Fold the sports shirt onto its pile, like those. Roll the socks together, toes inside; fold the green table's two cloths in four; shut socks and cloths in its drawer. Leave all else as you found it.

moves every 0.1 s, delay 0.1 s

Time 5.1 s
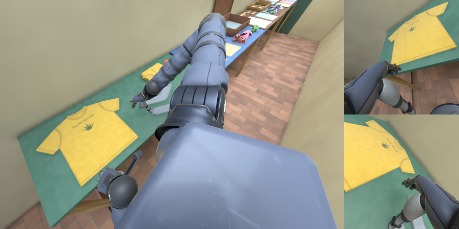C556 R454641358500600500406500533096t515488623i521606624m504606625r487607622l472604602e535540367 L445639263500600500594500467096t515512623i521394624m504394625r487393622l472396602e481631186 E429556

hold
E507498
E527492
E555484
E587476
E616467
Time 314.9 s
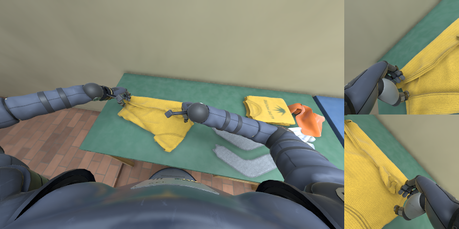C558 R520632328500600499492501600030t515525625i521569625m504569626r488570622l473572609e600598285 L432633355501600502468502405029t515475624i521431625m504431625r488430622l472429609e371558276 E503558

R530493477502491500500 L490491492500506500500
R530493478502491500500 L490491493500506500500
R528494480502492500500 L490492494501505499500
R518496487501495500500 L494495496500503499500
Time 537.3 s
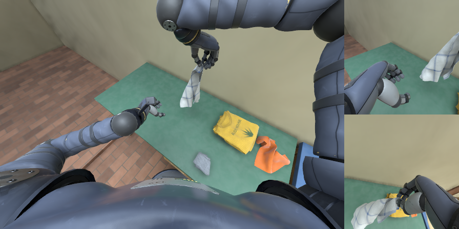C558 R529567352513599507590485542000t516542623i521557625m504556624r488552622l472554609e574514309 L487610326559577524538500407040t515481624i521425625m504426625r487424622l472423609e395603275 E503558

hold
hold
hold
hold
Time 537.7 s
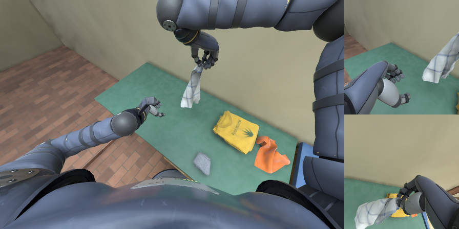C558 R529567352513599507590485542000t516542623i521557625m504556624r488552622l472554609e573514309 L487610326559577524538500407040t515481624i521425625m504426625r487424622l472423609e395603275 E503558

hold
hold
hold
hold
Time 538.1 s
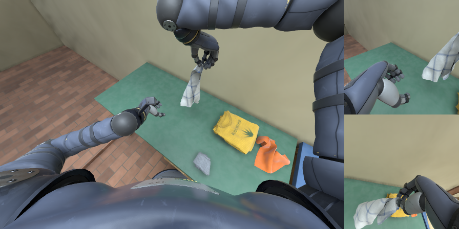C558 R529567352513599507590485542000t516542623i521557625m504556624r488552622l472554609e574514309 L487610326559577524538500407040t515481624i521425625m504426625r487424622l472423609e395603275 E503558

hold
hold
hold
hold
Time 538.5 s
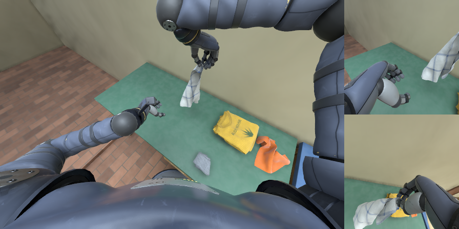C558 R529567352513599507590486542000t516542623i521557625m504556624r488552622l472554609e574514309 L487610326559577524538500407040t515481624i521425625m504426625r487424622l472423609e395603275 E503558

hold
hold
hold
hold
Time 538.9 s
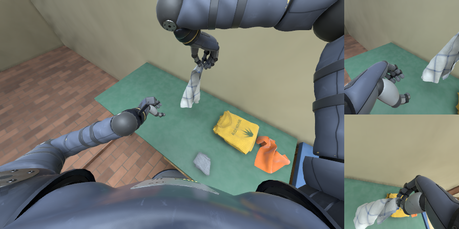C558 R529567352513599507590486542000t516542623i521557625m504556624r488552622l472554609e574514309 L487610326559577524538500407040t515481624i521425625m504426625r487424622l472423609e395603275 E503558

hold
hold
hold
hold
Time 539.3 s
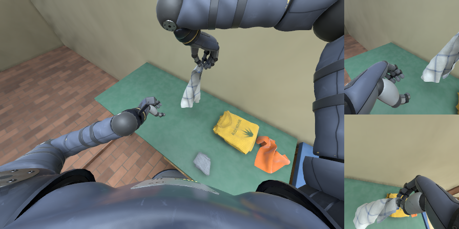C558 R529567352513599507590486542000t516542623i521557625m504556624r488552622l472554609e574514309 L487610326559577524538500407040t515481624i521425625m504426625r487424622l472423609e395603275 E503558

hold
hold
hold
hold
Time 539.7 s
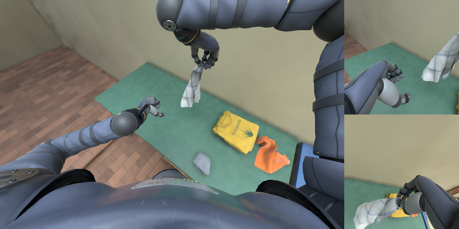C558 R529567352513599507590486542000t516542623i521557625m504556624r488552622l472554609e574514309 L487610326559577524538500407040t515481624i521425625m504426625r487424622l472423609e395603275 E503558

hold
hold
hold
hold
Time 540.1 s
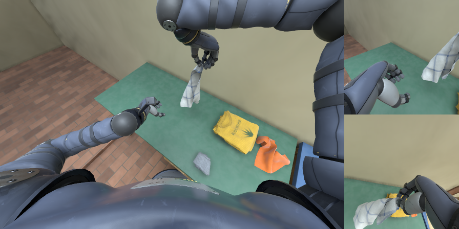C558 R529567352513599507590486542000t516542623i521557625m504556624r488552622l472554609e574514309 L487610326559577524538500407040t515481624i521425625m504426625r487424622l472423609e395603275 E503558

hold
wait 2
L513502502500495501500t500499500i500502500m500501500r500502500l500502500
L526504503499490502500t500496500r500503500l500503500
L534505503499488502500t500498500i500503500m500502500
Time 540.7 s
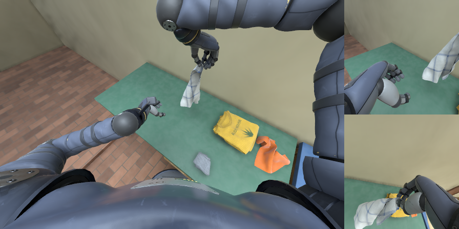C558 R529567352513599507590485542000t516542623i521557625m504556624r488552622l472554609e574514309 L489611327558577526540500408040t515481624i521425625m504426625r487425622l472423609e398605277 E503558

L534505504499488502500t500495500r500503500l500503500
L533505504498488502500t500499500i500502500m500502500e554513516
L531504503498488502500t500496500i500502500r500502500l500502500e552508515
L531504503499488502500t500499500i500502500m500502500e551505511
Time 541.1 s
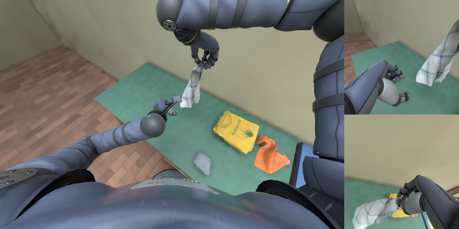C558 R529568352513599507590486542000t516542623i521557625m504556624r488552622l472554609e573514309 L502613329551579534556499417033t515477624i521428625m504428625r487428622l472427609e422614284 E503558

L532505503499489502500t500496499i500502500r500502500l500502500
L532504504499489502500t500499500i500502500m500503500e552507496
L530504504499489502500t500495499i500502500m500501500e554512482
L521503506499493501500t500501500m500501500
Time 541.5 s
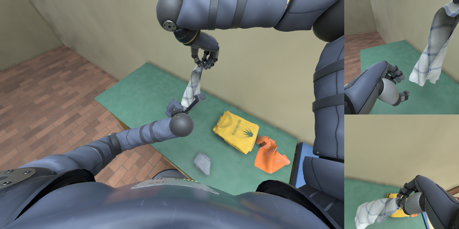C558 R529568352513599507590485542000t516542623i521557625m504556624r488552622l472554609e574514309 L516615331542581540569500428028t515474624i521431625m504430625r487430622l472428609e444617286 E503558

R500499499 L512502507
L506501509e503494509
L505501510e500492513
L506501510e501492512
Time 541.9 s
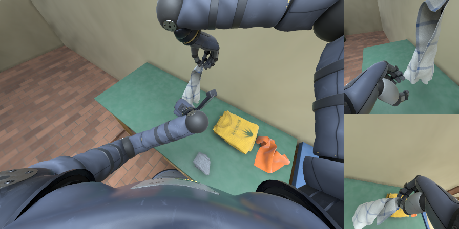C558 R529567352513599507590486542000t516542623i521557625m504556624r488552622l472554609e573514309 L522616334539582542574500432028t515474624i521432625m504431625r487431622l472429609e454617284 E503558

L507501509e502492511
L508500509e502492510
L507500509e502492510
L506501509e502492510
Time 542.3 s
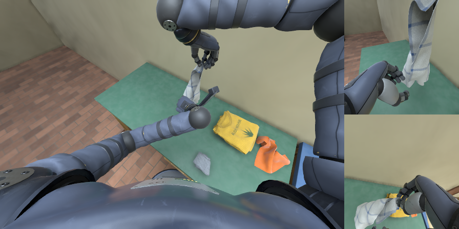C558 R529567352513599507590486542000t516542623i521557625m504556624r488552622l472554609e573514309 L525616338539582542573500432028t515474624i521432625m504431625r487431622l472429609e455614289 E503558

L506501510e503492510
L507501510e503492510
L507501509e503492509
Le501495505
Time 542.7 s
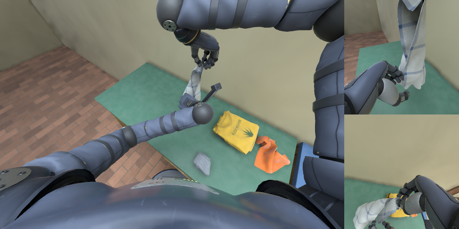C558 R529567352513599507590485542000t516542623i521557625m504556624r488552622l472554609e574514309 L528617342539582542573500432028t515474624i521432625m504431625r487431622l472429609e456611293 E503558

hold
hold
hold
L500500500
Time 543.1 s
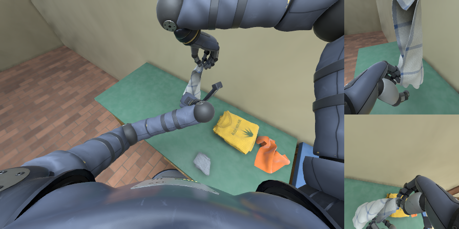C558 R529568352513599507590486542000t516542623i521557625m504556624r488552622l472554609e574514309 L529617343539582542573500432028t515474624i521432625m504431625r487431622l472429609e456609295 E503558

hold
hold
hold
hold
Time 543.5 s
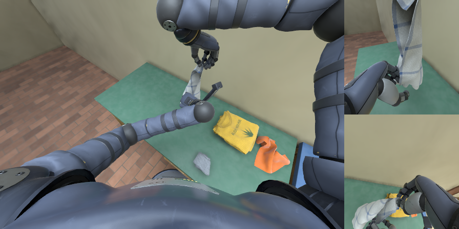C558 R529568352513599507590486542000t516542623i521557625m504556624r488552622l472554609e574514309 L529617343539582542573500432028t515474624i521432625m504431625r487431622l472429609e456609294 E503558

hold
hold
hold
hold
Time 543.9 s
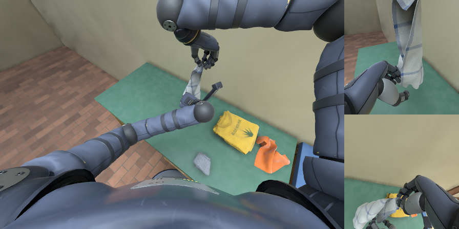C558 R529568352513599507590486542000t516542623i521557625m504556624r488552622l472554609e574514309 L529617343539582542573500432028t515474624i521432625m504431625r487431622l472429609e456609295 E503558

hold
hold
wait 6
Lt500498500i500502500m500503500r500502500l501502500
L500499500i500501500m500501500r500506500l501506500
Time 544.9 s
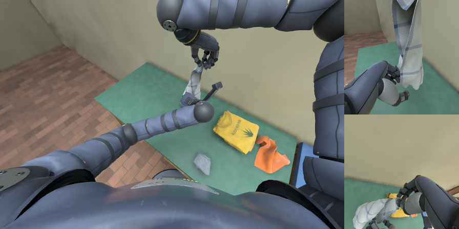C558 R529568352513599507590486542000t516542623i521557625m504556624r488552622l472554609e574514309 L529617343539582542573500432028t515474624i521432625m504431625r487431622l472429609e456609295 E503558

Li500501500m500502500r500502500l500502500e498496506
Lt500497500i500502500r500505500l500505500
Lt500500501i500501500r500498500l500498500
Lt500497500i500502500m500502500r500504500l500504500
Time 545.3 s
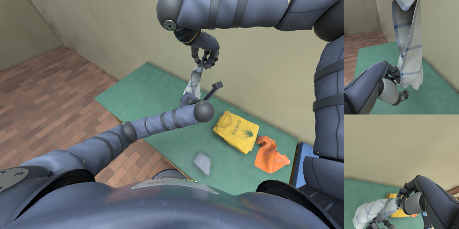C558 R529567352513599507590486542000t516542623i521557625m504556624r488552622l472554609e574514309 L529617343539582542573500432023t515472624i521434625m504433625r487436622l472434609e456608296 E503558

L500499500t500499500m500502500r500499500l500499500
L500499501t500496499i500502500r500505500l500505500e498496504
Lt500498500i500503500m500503500r500501500l500501500e498494506
L499500501t500497500i500501500m500501500r500504500l500504500
Lt500500501i500501500m500502500r500499500l500499500
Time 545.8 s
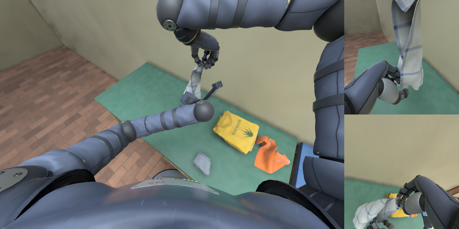C558 R529567352513599507590486542000t516542623i521557625m504556624r488552622l472554609e574514309 L529616344539582542573500432018t515469624i521436625m504436625r487438622l472436609e455607297 E503558

L500499500t500497499i500502499r500504500l500504500
Lt499499500i500503500m500503500r500500499l500500499
Lt500496499i500502500m500501500r500504500l500503500
L500499500t500493498i500503499m500502499r500502500
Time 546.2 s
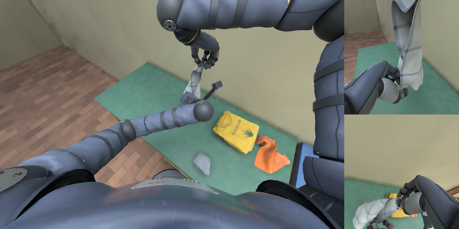C558 R529567352513599507590486542000t516542623i521557625m504556624r488552622l472554609e574514309 L529616344539582542573500432013t515467624i521439625m504438625r487440622l472439609e455607298 E503558

Lt500499500i501500500m500501500l500502500
Lt500497499i500502499m500502499r500502500l500503500
Lt500504501i500497501m500499500l500502500
Lt500498500i500501500m500501500
L500500501t501493498i500503499m500502499
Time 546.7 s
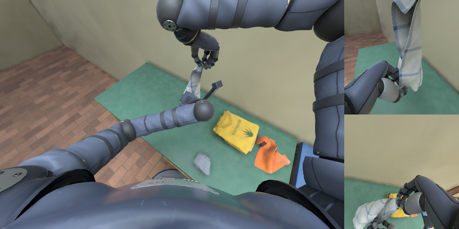C558 R529567352513599507590486542000t516542623i521557625m504556624r488552622l472554609e574514309 L529616344539582542573500432008t515463623i521441624m504440625r487443622l472441609e455607298 E503558

Lt501489496i500506498m500503499
Lt499503502i500501501m500501501r500498500l500497500
Lt499505502i500497501m500499501r500501500l501500500
Lt500499500i499500500m500501500l500501500
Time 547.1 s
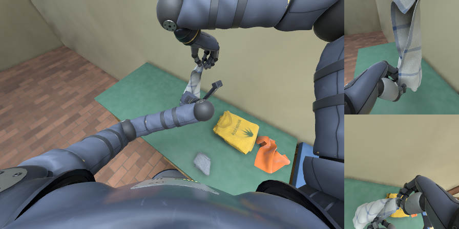C558 R529567352513599507590486542000t516542623i521557625m504556624r488552622l472554609e574514309 L529616344539582542573500432000t516458622i521443624m504442624r487443622l472441609e455607298 E503558

Lt501493498i500503499m500503499r500503500l500504500
L500499500t500501501i500501501m500502500r500499500l500500499
Lt500503501i501498500m500499500r500501500l500501500
Lt500497499i500501499m500501500r500501500l500501500
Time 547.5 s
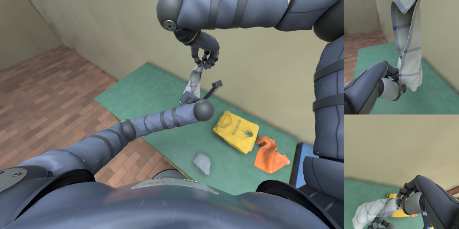C558 R529567352513599507590486542000t516542623i521557625m504556624r488552622l472554609e574514309 L529616344539582542573500432000t516458622i521443625m504443624r487445622l472443609e455607298 E503558

Lt501489496i500505498m500503499r500503500l500503500
Lt501488496
hold
hold
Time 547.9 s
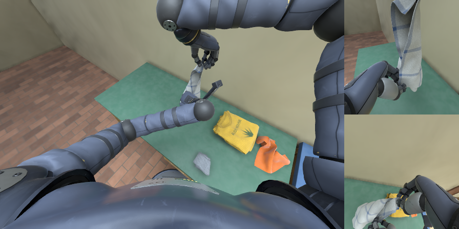C558 R529567352513599507590486542000t516542623i521557625m504556624r488552622l472554609e574514309 L529616344539582542573500432000t515456622i521443624m504445624r487447622l472445609e455607298 E503558

hold
hold
L499499500
Li499506498
hold
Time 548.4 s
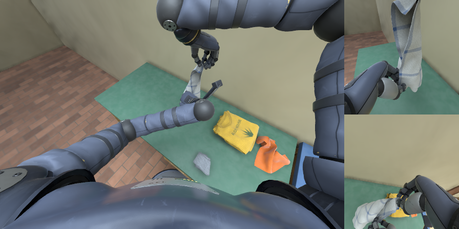C558 R529567352513599507590486542000t516542623i521557625m504556624r488552622l472554609e574514309 L529616344539582542573500432000t515455622i521443625m504445624r487447622l472445609e455607298 E503558

L500500500
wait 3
L493496497499502501500
L486493495498504502500
L482492495498506503500
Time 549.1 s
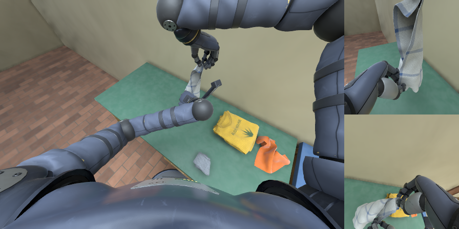C558 R529567352513599507590486542000t516542623i521557625m504556624r488552622l472554609e573514309 L527615344539583540572500431000t515455622i521443625m504445624r487447622l472445609e454607298 E503558

L482492495498506503500
L483492494498506502500
L483492494498505502500
L484492494498505503500e483496504
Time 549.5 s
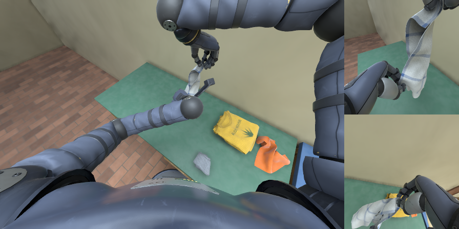C558 R529567352513599507590486542000t516542623i521557625m504556624r488552622l472554609e574514309 L520611341540585535566500425000t515455622i521443625m504445624r487447622l472445609e446606299 E503558

L484492495498506503500e483495505
L483492495498506503500e481493506
L484492495498505502500e477481514
L490495497498503501500e482481514
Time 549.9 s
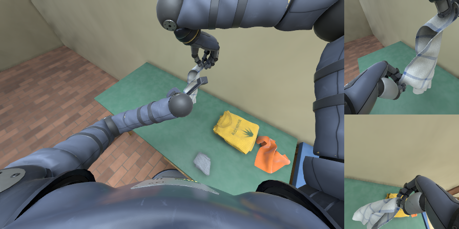C558 R529567352513599507590486542000t516542623i521557625m504556624r488552622l472554609e574514309 L512608338539588529559501419000t515455622i521443625m504445624r487447622l472445609e439604301 E503558

L496499499
hold
hold
hold
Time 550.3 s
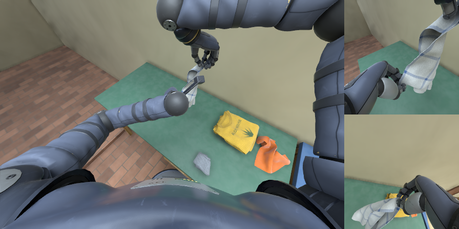C558 R529567352513599507590486542000t516542623i521557625m504556624r488552622l472554609e574514309 L511607338539588527558500418000t515455622i521443625m504445624r487447622l472445609e434600304 E503558

hold
hold
R500500500500498500500
R501502499499492500500e506494496 L498499501500503502500
